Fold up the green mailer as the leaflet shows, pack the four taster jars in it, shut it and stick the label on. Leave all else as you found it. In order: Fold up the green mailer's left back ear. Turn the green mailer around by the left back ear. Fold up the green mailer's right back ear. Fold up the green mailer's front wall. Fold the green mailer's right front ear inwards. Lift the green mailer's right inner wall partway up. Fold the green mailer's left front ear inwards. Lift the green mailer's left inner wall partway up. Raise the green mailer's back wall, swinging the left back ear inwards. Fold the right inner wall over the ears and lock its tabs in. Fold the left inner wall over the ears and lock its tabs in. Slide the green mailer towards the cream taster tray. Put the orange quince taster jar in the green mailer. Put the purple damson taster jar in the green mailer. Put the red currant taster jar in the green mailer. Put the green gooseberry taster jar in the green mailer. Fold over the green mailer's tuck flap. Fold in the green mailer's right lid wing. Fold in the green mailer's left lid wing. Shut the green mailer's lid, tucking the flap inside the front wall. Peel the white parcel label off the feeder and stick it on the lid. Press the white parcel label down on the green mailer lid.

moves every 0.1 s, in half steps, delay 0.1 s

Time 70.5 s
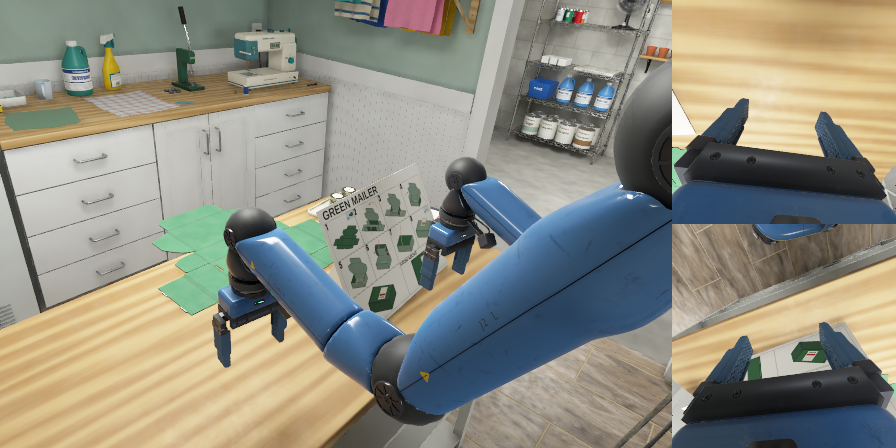C528 R570639454500600500423500437094e625603401 L477646401500600500423500437094e533598344

hold
R511500497514504508500 L518494492506500506500
R528498491533510519500 L547488481514500512500
R541494484545512525500 L569482472519500515500
R545490482551512528500 L575476469522500517500
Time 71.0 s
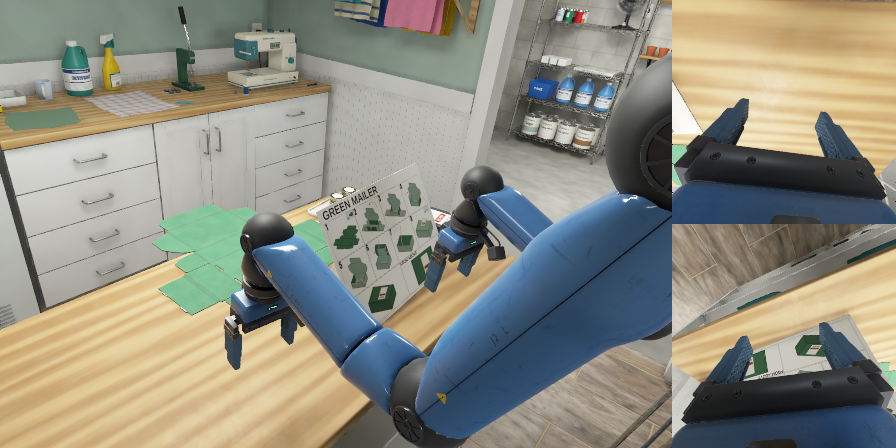C528 R573639453491598516420503441094e632606394 L484645398494600507423500437094e538601338

R544490483550512530500 L575478469522500517500
R543490485549512532500 L571482471521500516500
R539490488548512534500 L567482475521500516500
R539488488545510534500 L567482475521500516500
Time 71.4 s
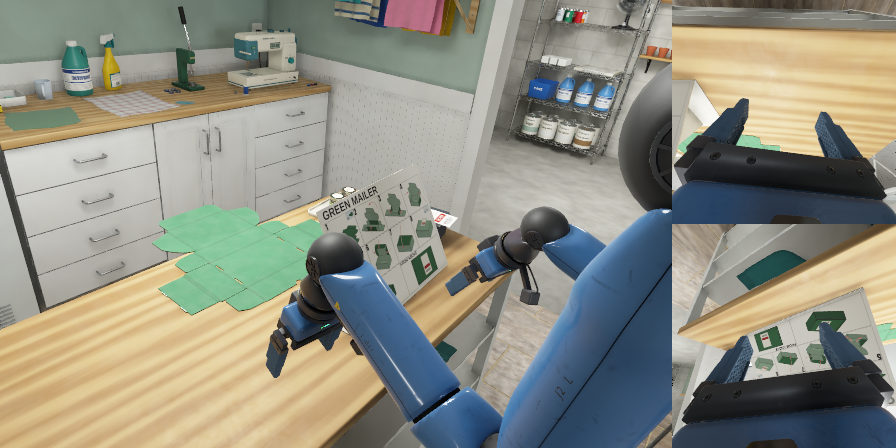C528 R583637449473581552413504450094e657606372 L500640391481595523423500437094e556607320

R529490489534506526500 L550486480515500511500
R511494492516502512500 L521494491507500504500
L503500499
R496502503
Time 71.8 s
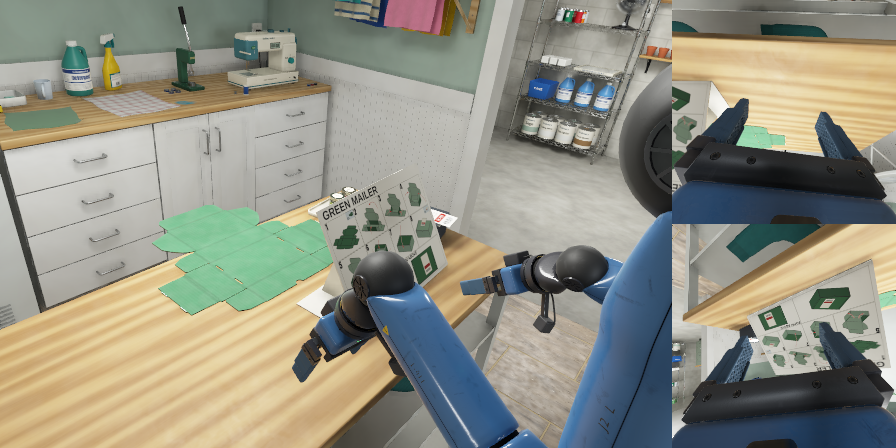C528 R588635447465564568411500454094e674600362 L509637388474591532423500436094e566607306

L496502503
hold
hold
B500497500
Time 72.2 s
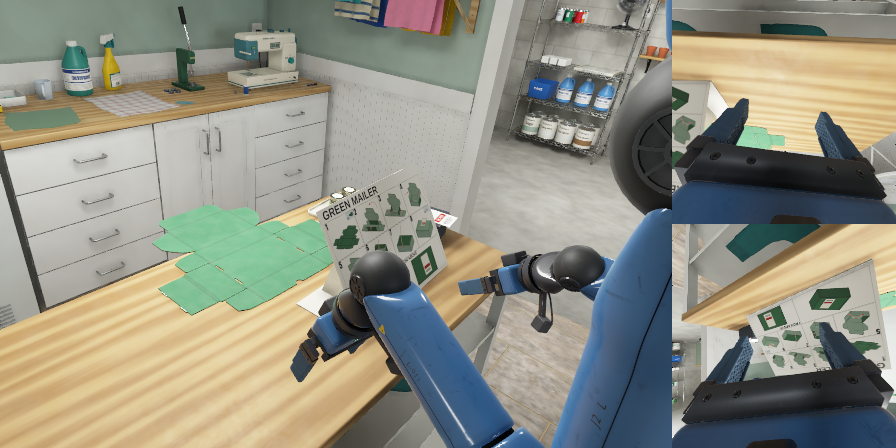C528 R588636447465564568411500454094e675600362 L508638389475591531423500436094e566607306

B501492501
B503486502
R502502505 B504480503
B505475504
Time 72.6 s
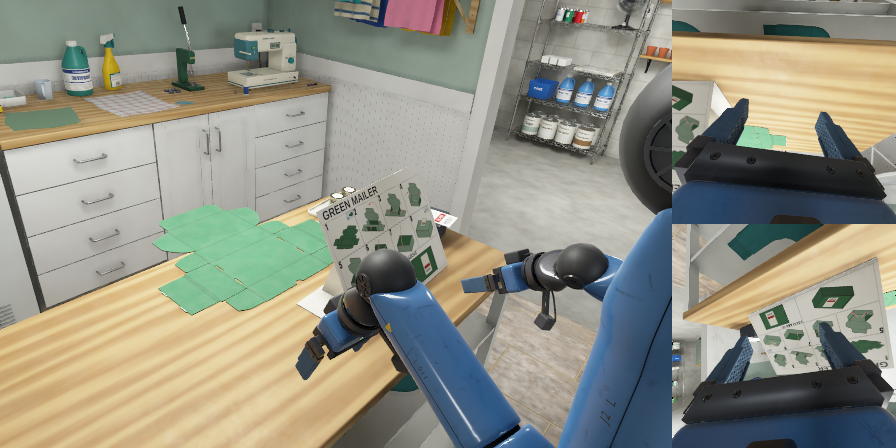C528 R590635450465564568411500454094e677600365 L511637391475591532423501436094e568607309

L504500505499500502500 B506471504
B507466504
B507461505
L500498500 B508458506
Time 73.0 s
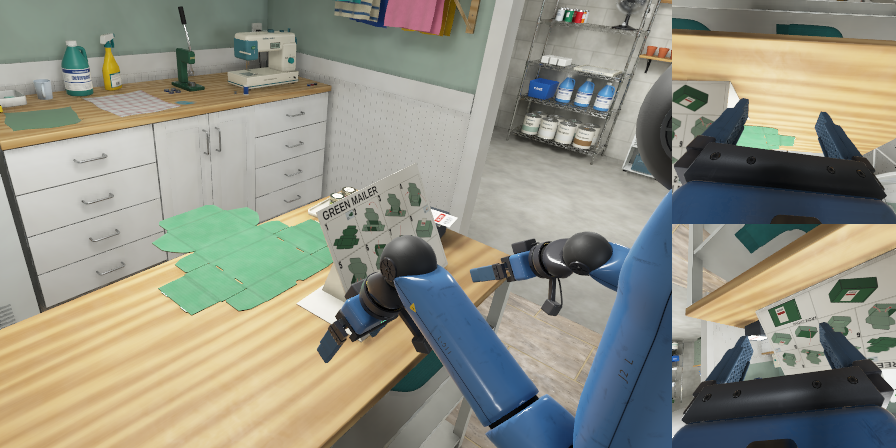C528 R598635461464564567412500453094e684600376 L519638401474591531424500435094e577607318

B509454507
B510450507
B511446508
B512443508
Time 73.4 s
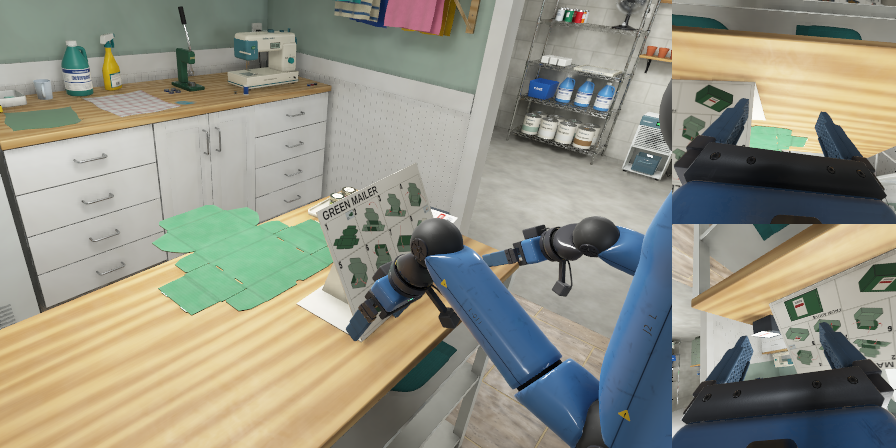C528 R609635477462564567413500451094e697600393 L531637415473591531425500434094e591607333

B512441508
B512439508
L500500500 B513437509
B513436509
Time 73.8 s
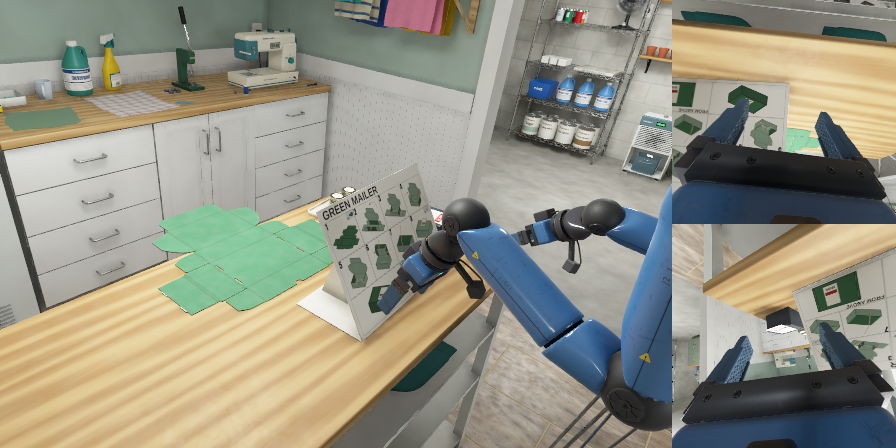C528 R622635498461564566414500448094e712600416 L547637435472591530427500432094e607607354

B513435509
B513434509
B513434509
B513435509
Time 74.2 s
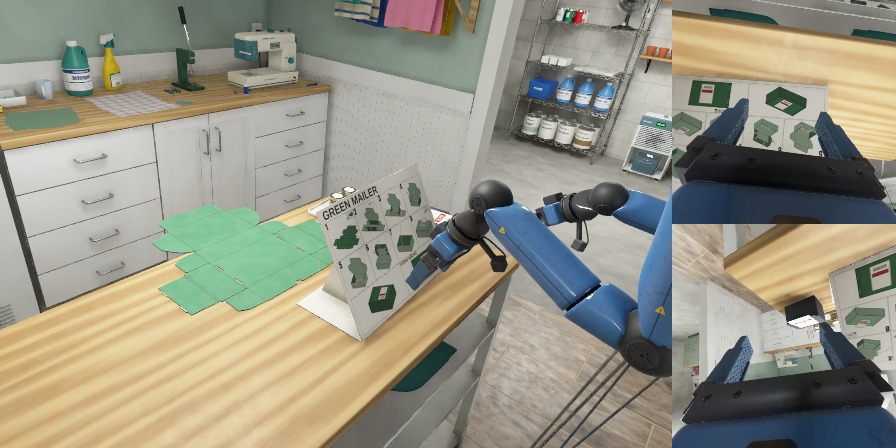C528 R636635522459564564416500446094e728600442 L562637456471591529429500430094e625607377

B513436509
B513437509
B512439509
B511441509
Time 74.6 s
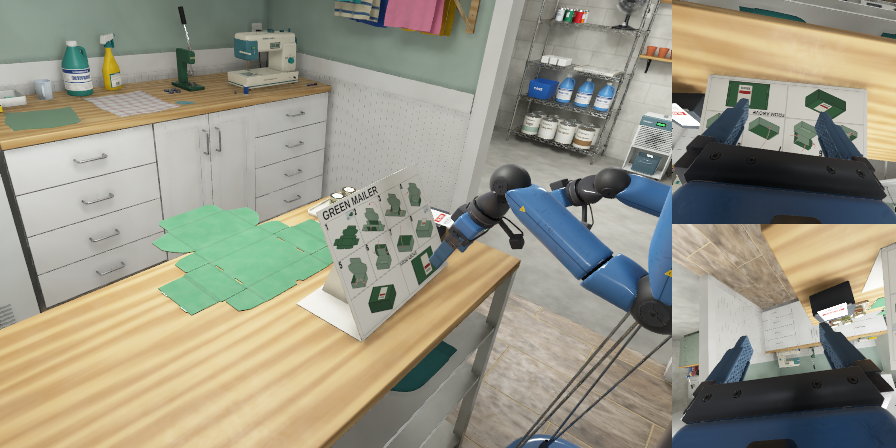C528 R649635545457564563417500444094e744600468 L577637477470591528431500428094e643607400

B511444508
B511447507
B510450507
B509454507
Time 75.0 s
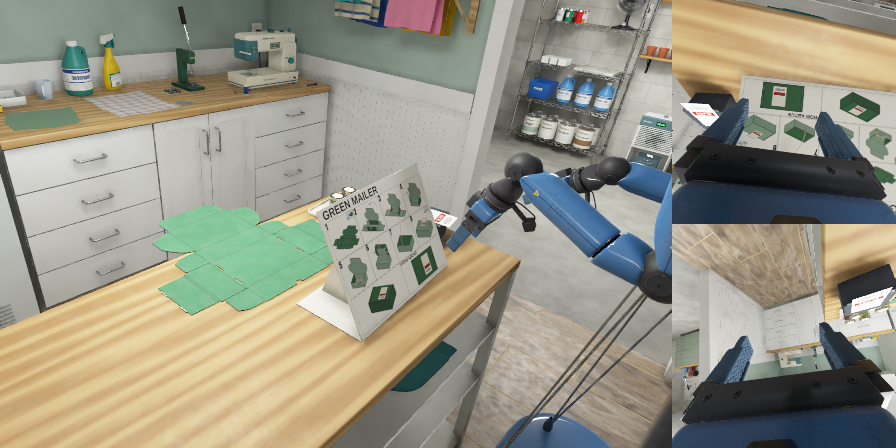C528 R660636565455564562419500442094e756600491 L590637496470591527433500426094e657607420

B508458506
B508462505
B507466505
B506471504
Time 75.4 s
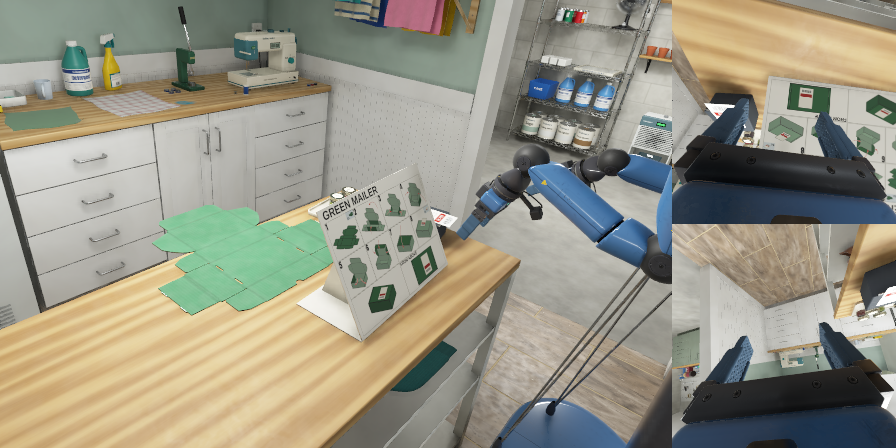C528 R668636581454564561420500440094e766600509 L599637510469591527434500425094e668607436

B504477503
B503482502
B502487502
B502492501
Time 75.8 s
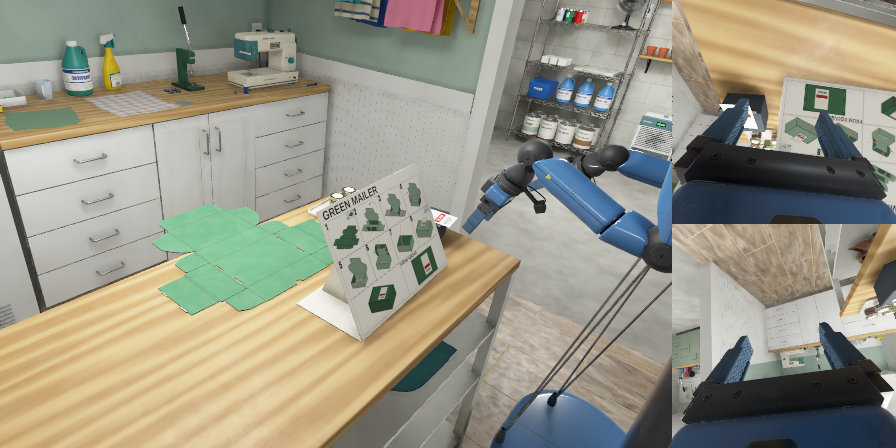C528 R672636589454564561420500439094e771600519 L604637517469591526435500424094e674607445

B501496501
B500497504
B500494510
B500489517
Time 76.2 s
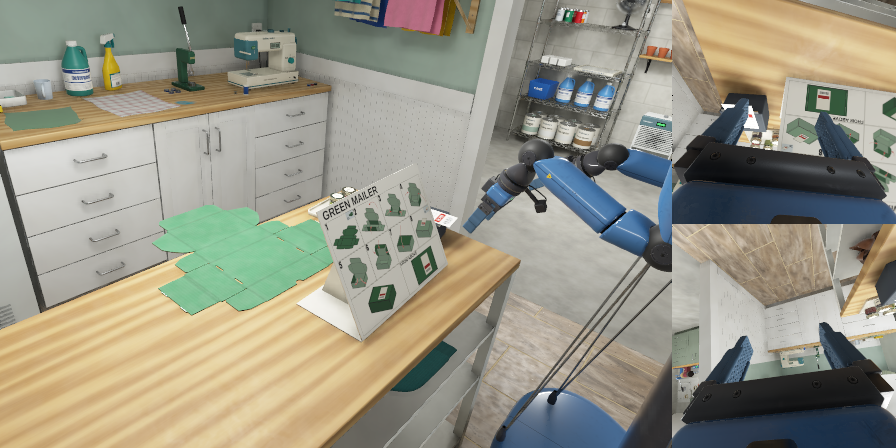C528 R671635590453564560421500439094e772600521 L604638517469591526436500424094e676607447

B500484524
B501480531
B501476537
B501473543
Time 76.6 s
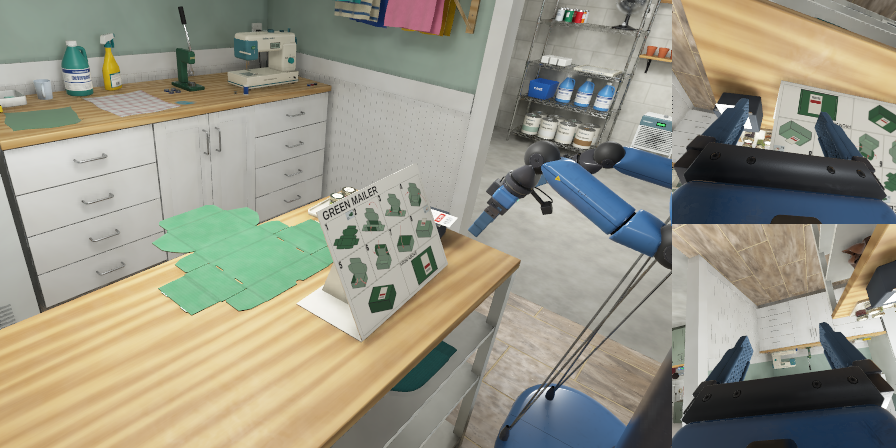C528 R668635591448564557426500432094e773600530 L606637514467591524442500419094e682607449

B501470548
B502466554
B502463559
B503460564
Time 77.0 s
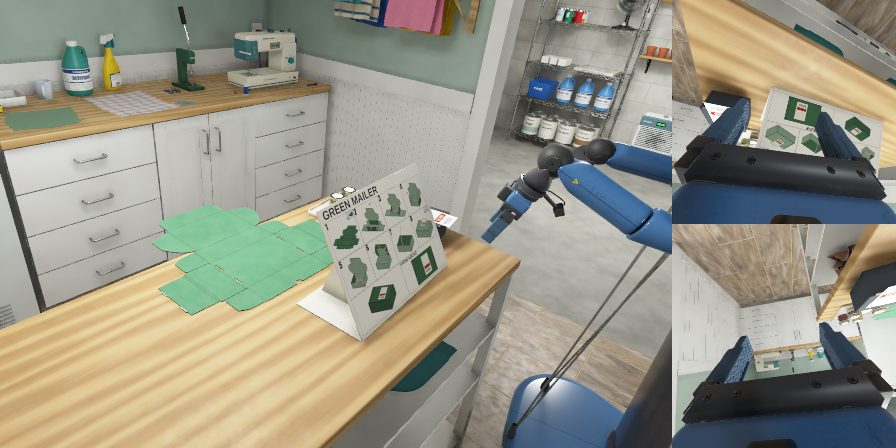C528 R659635593440564548438500422094e774600548 L611638507464591518455500410094e695607455

B503457568
B503455571
B503453574
B504452577
